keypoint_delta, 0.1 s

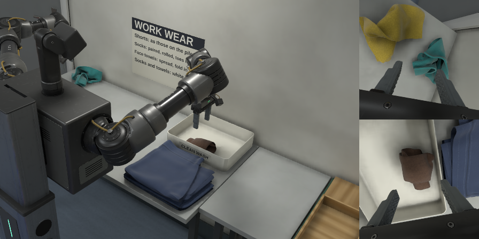R 142 940 1468, 0 100 0, -59 0 -81, 74. L -525 943 1960, -7 89 45, 41 -39 82, 59. Base. Camera 1847, 3 54 84, 100 -5 0

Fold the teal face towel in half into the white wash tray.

R500500500 L505508507472495504526503502 B500500500
